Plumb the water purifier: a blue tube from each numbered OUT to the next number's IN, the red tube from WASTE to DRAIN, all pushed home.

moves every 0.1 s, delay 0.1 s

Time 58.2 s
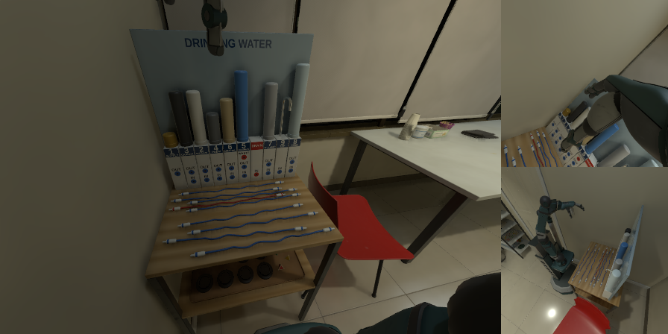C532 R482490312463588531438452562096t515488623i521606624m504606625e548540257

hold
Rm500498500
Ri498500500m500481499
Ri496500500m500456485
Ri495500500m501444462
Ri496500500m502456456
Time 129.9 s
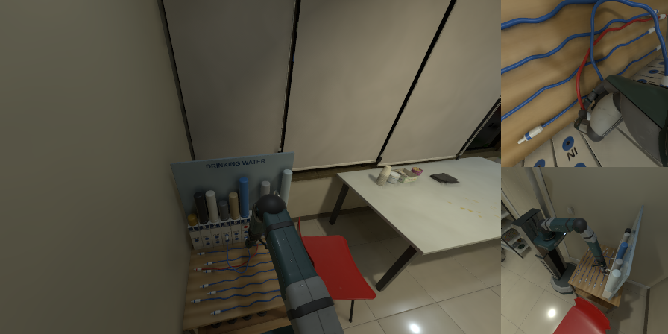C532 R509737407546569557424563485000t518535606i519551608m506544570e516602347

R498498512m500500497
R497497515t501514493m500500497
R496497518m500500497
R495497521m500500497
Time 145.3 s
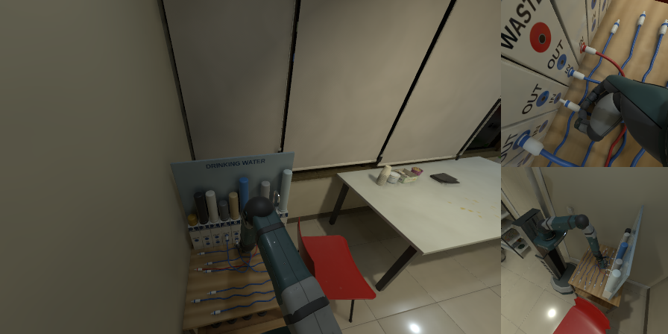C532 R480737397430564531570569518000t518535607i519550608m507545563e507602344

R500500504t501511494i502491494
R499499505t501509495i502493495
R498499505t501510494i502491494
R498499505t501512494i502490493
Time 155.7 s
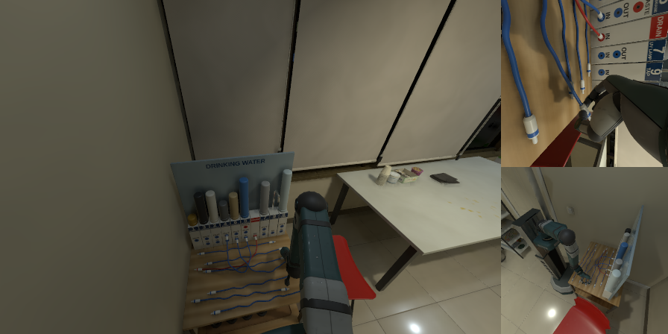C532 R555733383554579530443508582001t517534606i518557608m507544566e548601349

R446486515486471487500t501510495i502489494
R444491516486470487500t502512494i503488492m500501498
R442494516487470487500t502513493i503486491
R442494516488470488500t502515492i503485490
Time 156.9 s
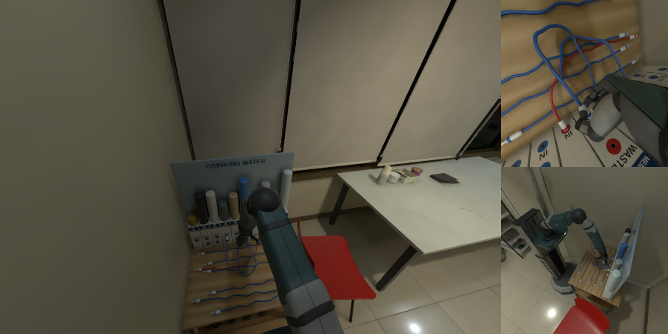C532 R496724402543573553425562477001t516535606i519556608m507545563e509591341

R497500505500499500500t503515492i503485490
Rt502511495i502488493m500500499
Rt502506497i502492495
hold
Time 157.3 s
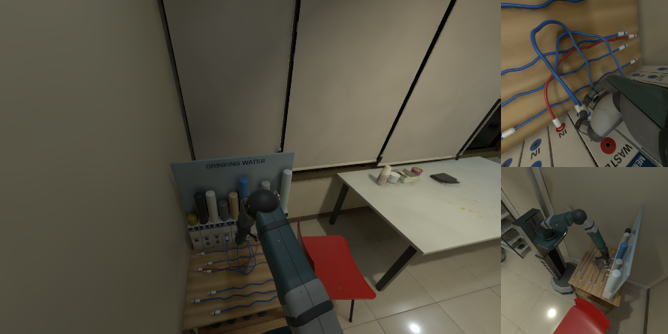C532 R495724404543573554425562476001t516535606i520556608m507545562e509592342

hold
Rm500500501
hold
hold
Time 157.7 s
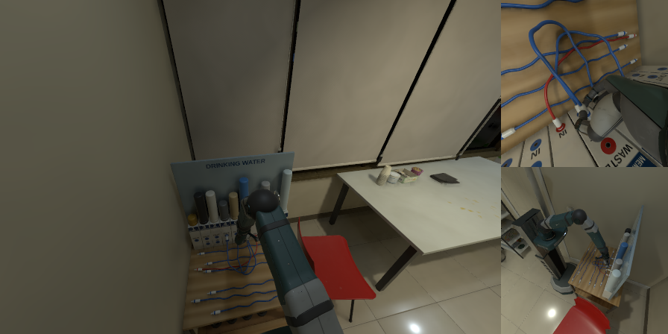C532 R495724404543573554425562476001t517535606i520556608m507545562e509592342

R500500500500501500500
R500500501500502501500
R500499501500503501500
R500499502500504501500
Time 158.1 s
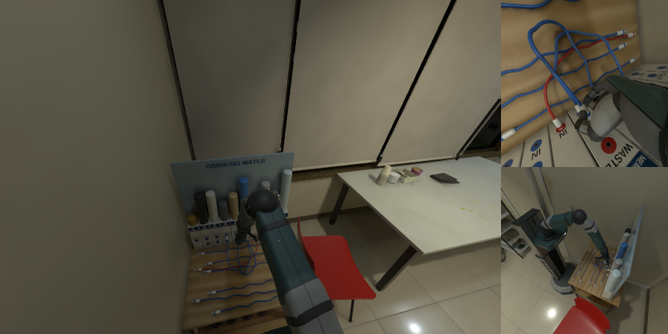C532 R495724404544573553424561478001t517535606i520556608m507545563e509592342

R499499502500505502500
R499500502500505502500
R499500503500505502500
R500500503501505502500
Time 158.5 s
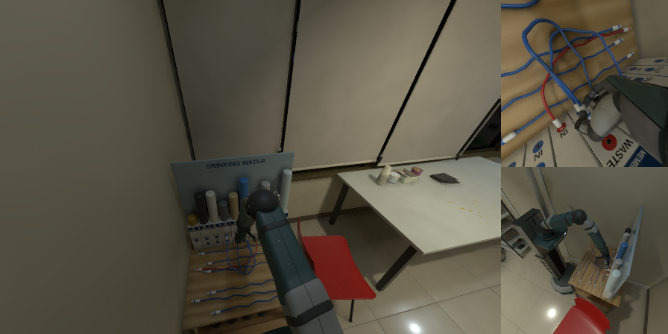C532 R495724405545574550422560483001t517535606i520556608m507545563e509592342

R500499502501505502500
R500499501500504501500
R500499502500503501500
hold
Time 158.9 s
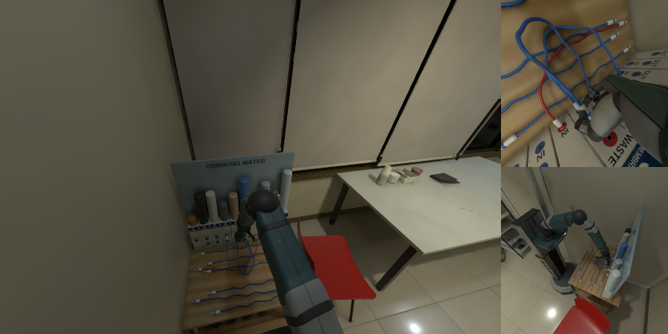C532 R495724405547575547419558488001t517535606i520556608m507545563e509593342

R500500501500501500500
hold
hold
R499500500
R499501501
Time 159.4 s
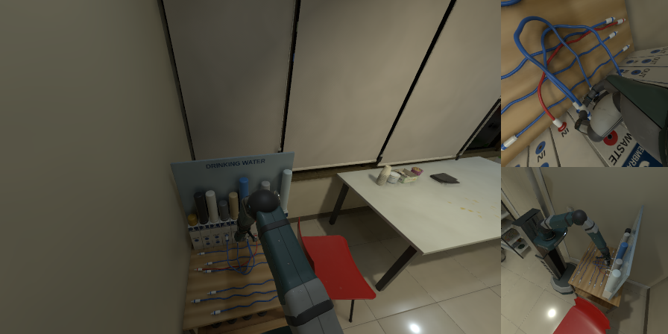C532 R495724406547575546419557490001t517535606i520556608m507545563e509593342

R499501502
R500500503
R500499504
R499499504
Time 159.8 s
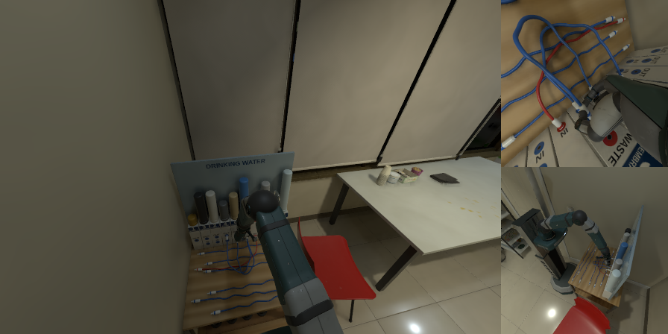C532 R494724407547575546419557490001t517534606i520556608m507545563e509594342

R499500503
hold
R500500502500500500500t503508497i501491494
Rt502509496i501489493
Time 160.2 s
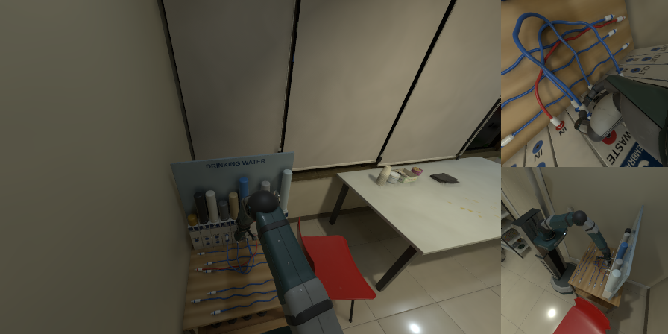C532 R494724408547575546419557490001t517534606i520556608m507545563e509594343

Rt502511495i501487492
Rt502513493i501486490
Rt503516492i502484489
R500499501500499500500t503517491i502483488
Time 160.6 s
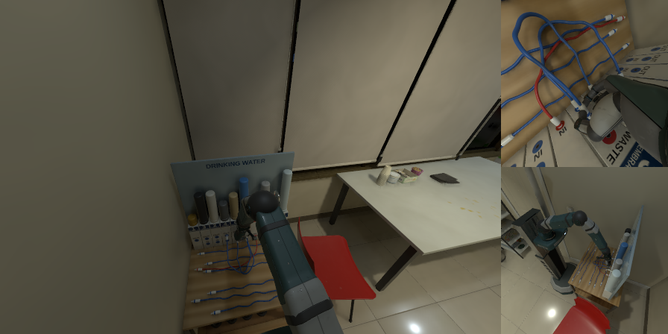C532 R494724408547575546419558489001t517534606i520556608m507545563e509594343

hold
R499499504
R499498507500500500500
R499498508
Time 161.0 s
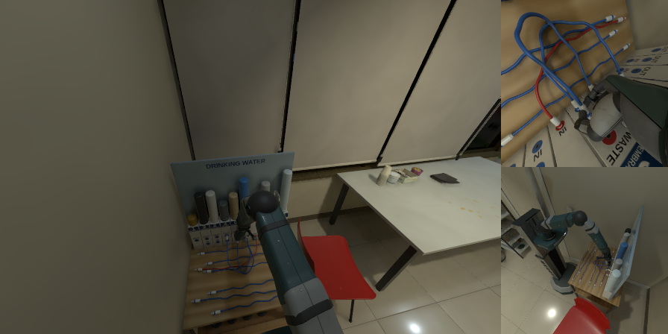C532 R494724408547575547419558488001t517535606i519556608m507545563e509595343

R498498508
hold
hold
R500498503
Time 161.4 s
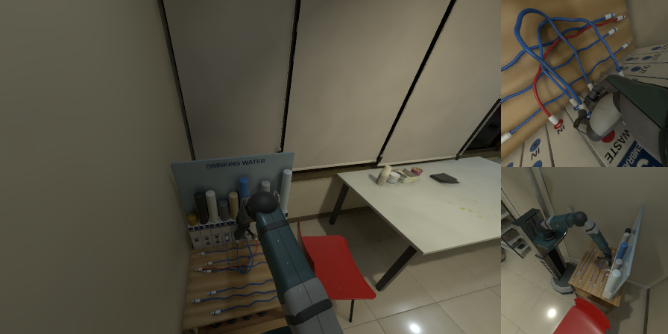C532 R494724409547575546419558488001t519535605i519556608m507545563e509595343

R500499501
Rt501515492i503483487
hold
R500499501
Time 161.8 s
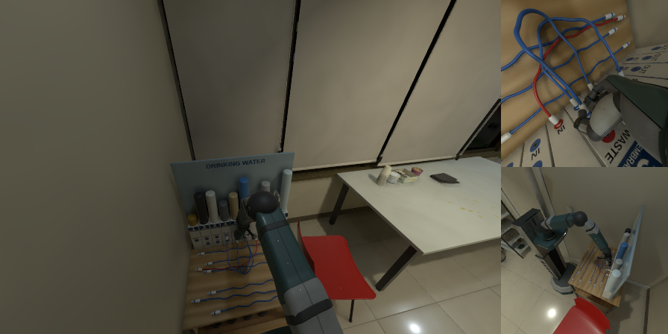C532 R494724409547575546419558488001t518535605i519556608m507545563e509595343

hold
Rt501512495i502486491
Rt501504498i501495497
R500500500t500499500i500501500
Rt500496501i499503500
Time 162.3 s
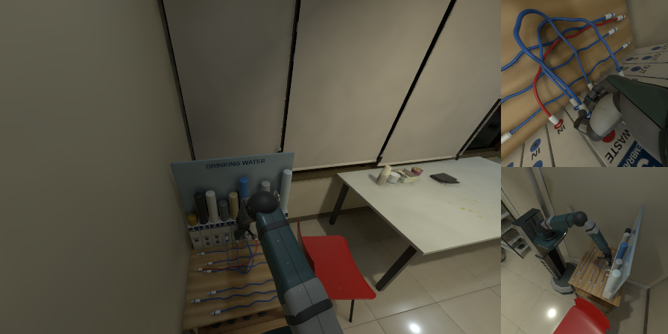C532 R494724409547575547419558488001t518535606i520557608m507545563e509595343

Rt500495501i499504500
hold
Rt500498499i500503500
R500500499500499500500t500501499i500503499m500499505
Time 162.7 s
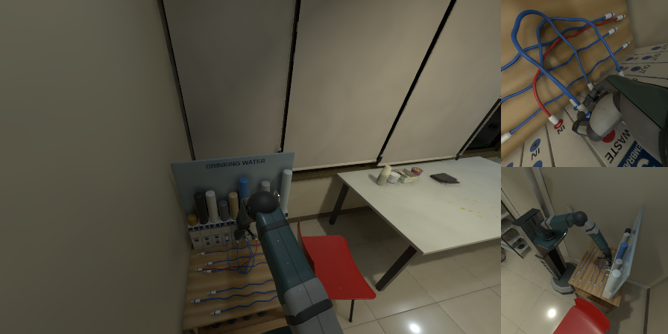C532 R494724409547575547419558489008t518530607i519561608m507545563e509595343

R501500497501498500500i499502500m500499506
R502500494502497500500i499501500m500500506
R502501492503496500500t499500501m499500506
R502501491504495499500m499500505
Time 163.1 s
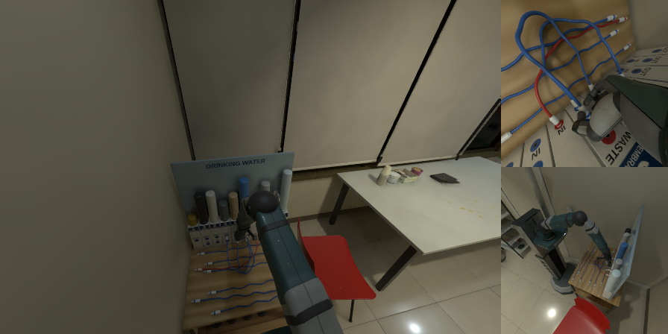C532 R494724408546574549420558487008t518531606i518563608m507544568e509594342

R503501491503495499500m500499505
R502500493502497500500m500500502
R502500496502498500500m500500501
R501501498
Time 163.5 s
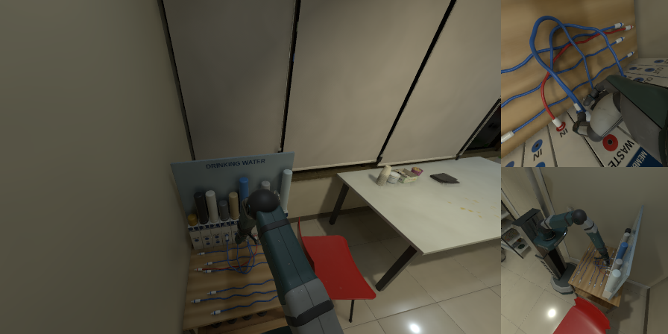C532 R495724405543571555421559485008t518531607i518563608m506544574e509592342

Rm500500501
R500500500
hold
Rt500505500i500495500
hold
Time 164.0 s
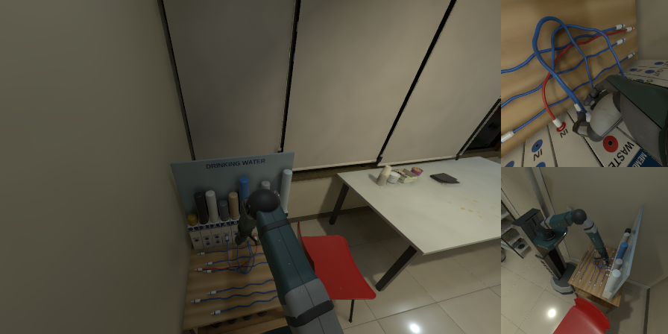C532 R495724404543571556421560485008t517530607i518563608m506544574e509592342

Ri501495500
Ri501494500
Ri501495500
Rt500502500i500495500
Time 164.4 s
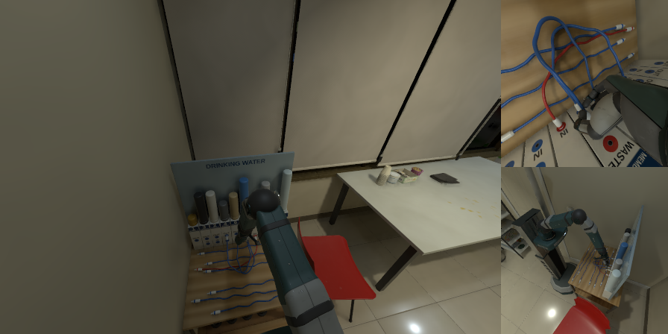C532 R495724404543571556421560485000t517535607i519556608m506544574e509592342

Rt500497500i500495499
Ri501495499
Ri501494498
hold
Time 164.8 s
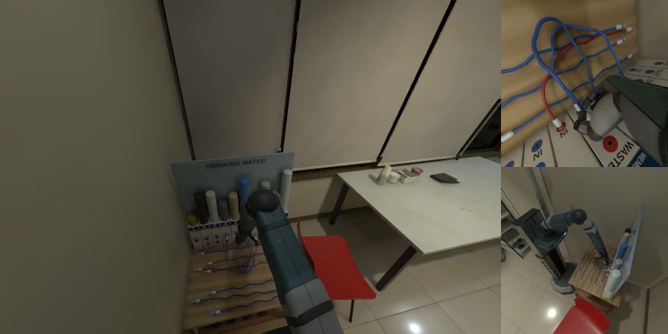C532 R495724404543571556421560485000t518533607i519552609m506544574e509592342

Rt500504499m500500499
Rt501510496i502492495m500500497
Rt501515493i503488491
Rt501516492i503486490m500500497
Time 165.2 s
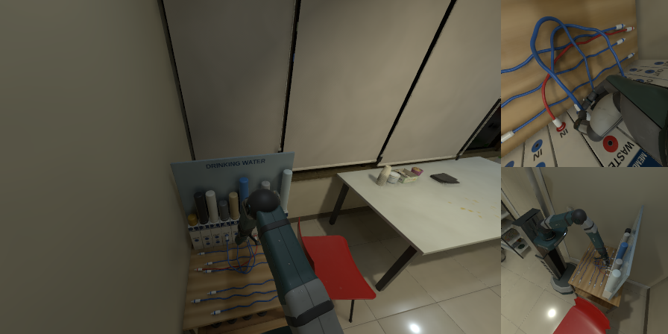C532 R495724404543571556421560485000t518534607i519551608m506544573e509592342

Rm500500497
R500500500m500500497
R500500502i503486490m500500497
R500500505m500500497
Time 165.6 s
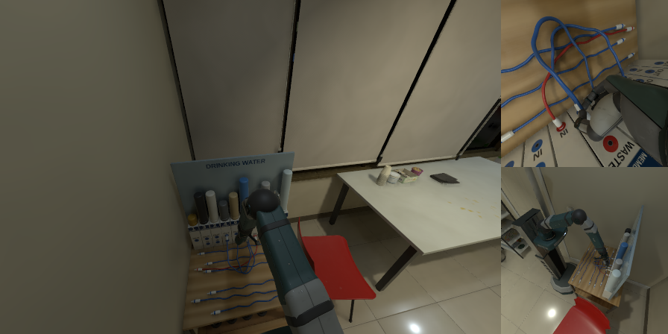C532 R495724404543571556421560485000t518535606i519551608m506544569e509592342

R498499508t501513493i503487491m500500497
R497498512t501515492i503486490m500500497
R495497516m500500497
R495497519m500500497
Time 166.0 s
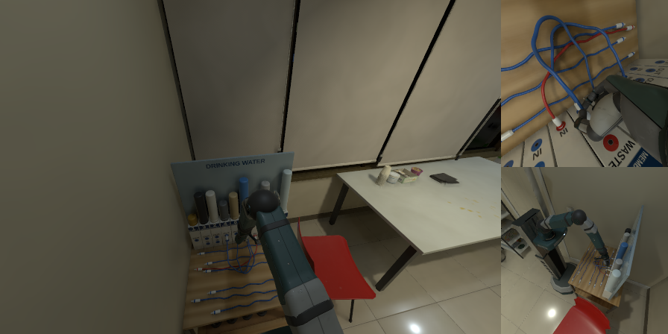C532 R495725406543571556421560484000t518535606i519550607m507544566e509593343

R494496521t501514493m500501498
Ri503487492
R496497516m500501499
R499497507
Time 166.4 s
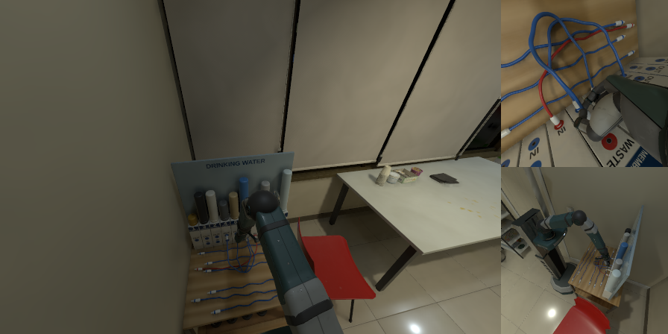C532 R494725408543571556422560484000t519536604i520550606m507545563e509594344

R501499498
R502500497
hold
hold
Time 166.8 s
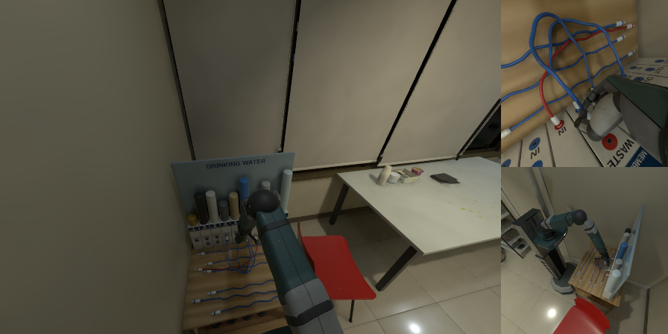C532 R495725406543570557421560485000t518536605i519550607m507545563e509593342

hold
R501500500500500500500
hold
hold
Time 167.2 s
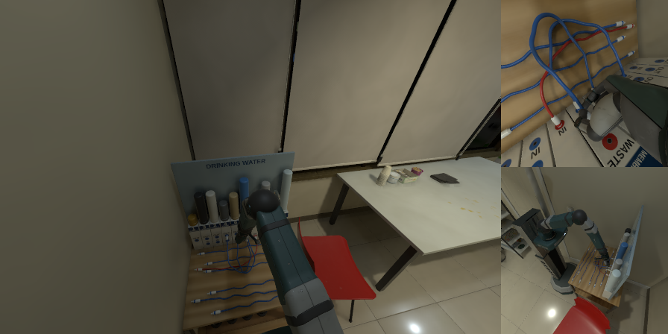C532 R495724406543570557421560485000t518536605i519550607m507545563e509593342

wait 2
Rt501510495i502491494m500500502
Rt500501500i500504499m500499505
R501500499499500500500t499492501i498515501m500498509
Rt499489502i498516501m500499506
Rt500487502i498515501
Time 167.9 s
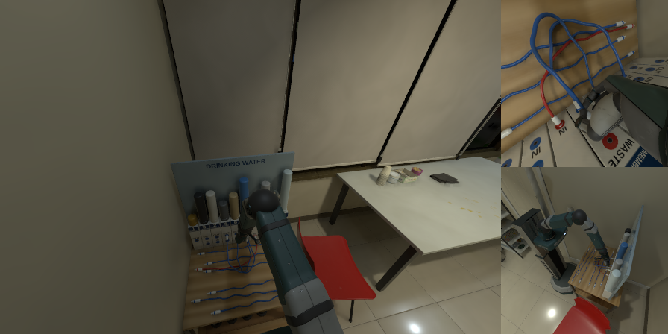C532 R495724406543570557421560485000t518537605i519553607m507544566e509593342

Rt500494500i499506500m500500504
Rt500499500i500501500
Ri500499500
R499499500t500501500
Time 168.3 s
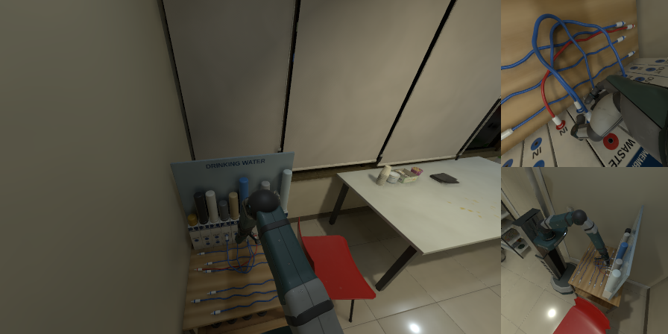C532 R495725406543571556421560485015t517525607i517568608m507543573e509593342

R500499500
R500497499
R499493497
R499487493
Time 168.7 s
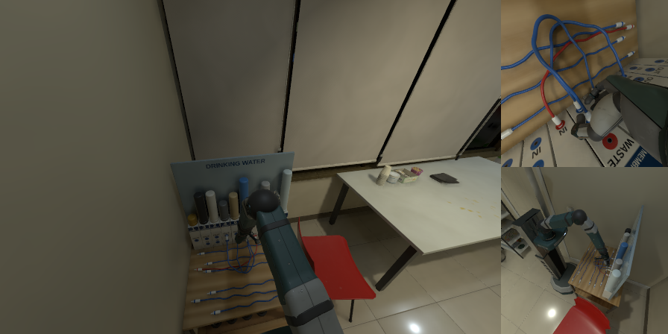C532 R495724406543571556421560485014t517526607i517568608m507543574e509592342

R500481491501501501500
R509479495505507504500
R522481502508515508500
R535491508511523512500
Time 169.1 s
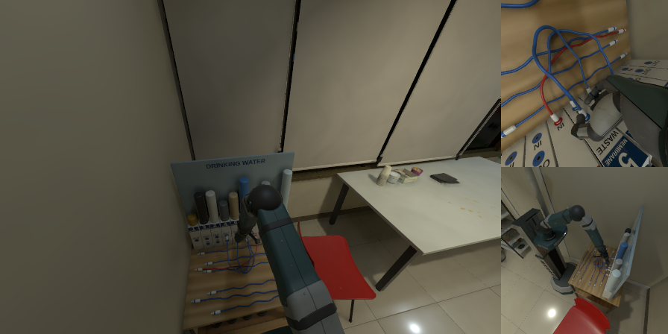C532 R496717403543570557419558490014t517526607i517568608m507543574e510585339

R543504511514527516500
R546519511516528517500
R545529511516527518500
R541533509515524517500
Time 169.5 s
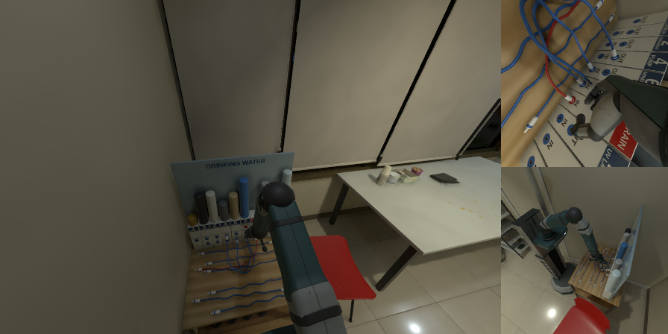C532 R512718407549570553413537531014t517526607i517568608m507543574e519586342

R536532508515521516500
R530528506513517513500
R525523505511513511500
R519517504508510508500
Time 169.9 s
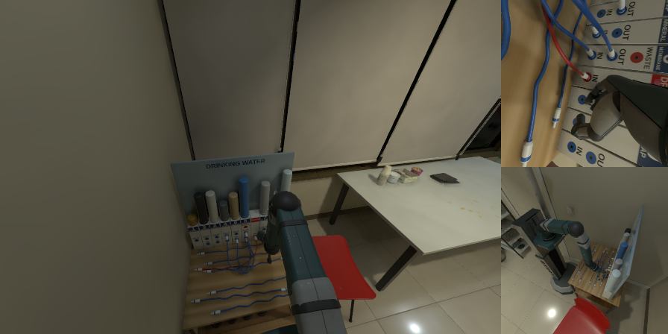C532 R528731410548571551423507563014t517526607i517568608m507543574e528602349

R513512503506507506500
R507507501
R502503501
R500501500500500500500
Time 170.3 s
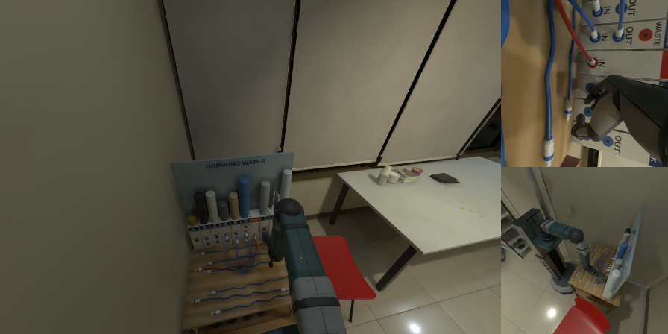C532 R534736412547571553430494571014t517526607i517568608m507543574e532611351

R500500500
hold
R500502500499501501500
R500505500498502503500
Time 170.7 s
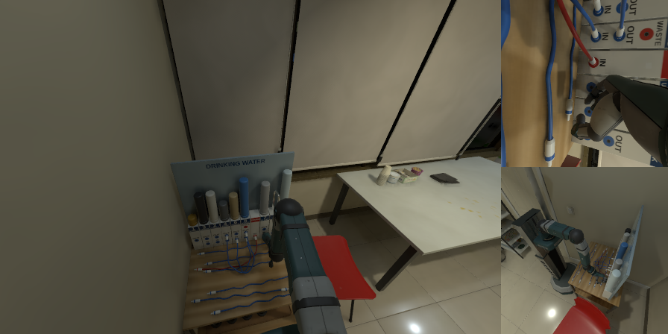C532 R534736412547571553430494571014t517526607i517568608m507543574e532611352

R500509500497503503500
R500511500496503504500
R500512499497502503500
R500512499498501502500
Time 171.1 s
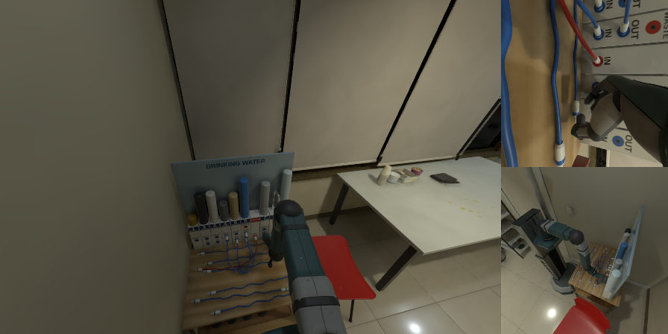C532 R534741412545576547433494574014t517526607i517567608m507543574e532613352

R500510500
R500507500
R500504500500500500500
hold
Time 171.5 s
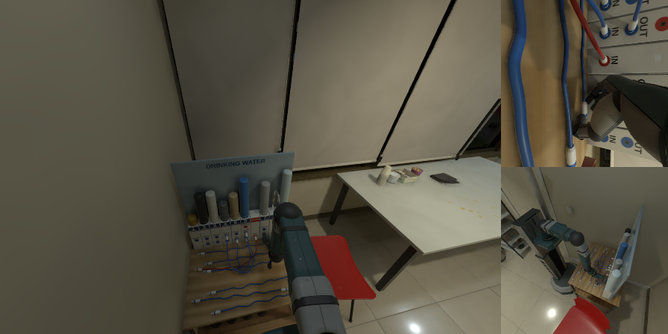C532 R533744411545577546434494575014t516527606i517567608m507543574e532616352

hold
Rt501502501i500496500
Rt502504501i501495500
hold
Ri501495500
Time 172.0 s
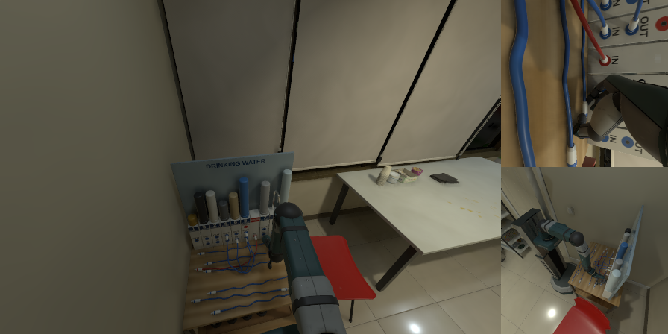C532 R534744411545577546434495575010t516528606i518564608m507543574e532616352

Rt501503500i500495500
Ri500495500
Rt501500499i500499499
Rt502506497i502493496m500500498
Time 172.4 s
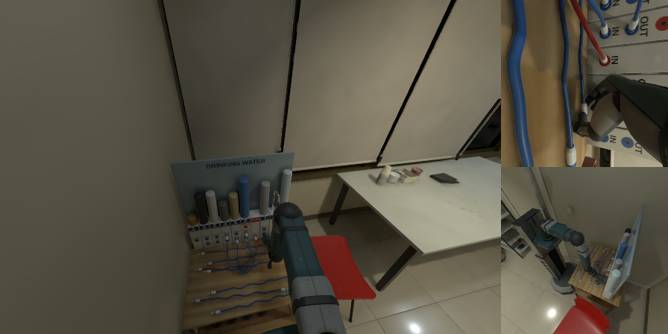C532 R534744412545577546434494575005t516531606i518560608m507543574e532616352

Rt503513494i503488492m500500497
Rt503516492i503485491m500500497
R500500500t503514493i502488493m500500497
R500497500t502516492i501485493m500500497
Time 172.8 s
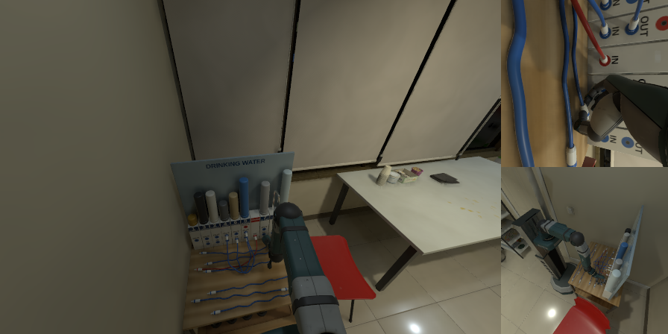C532 R533744411545577546434494575002t517533605i520557606m507543571e532616352

R500492500t503516492m500500497
R500484499499498497500t502513494i503487494m500500497
R499478497497495494500t501509495i502491495m500500497
R496476497493490488500t500506497i501494497m500500497
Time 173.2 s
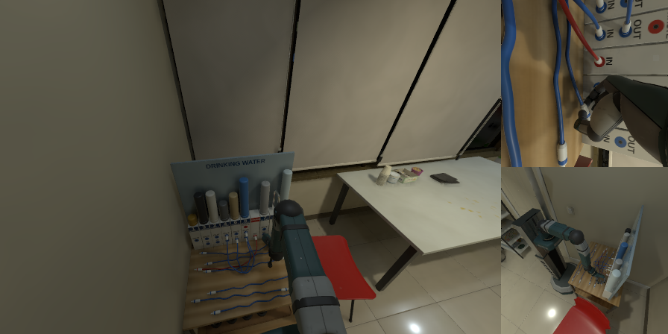C532 R533740411546576546432497573001t518534606i519556607m507543567e532613352

R493477497489484483500m500500497
R490479496486478478500t501508496i501492496
R489482494484473476500t501510494i502490494m500501498
R488487493483470476500t501512493i502488493
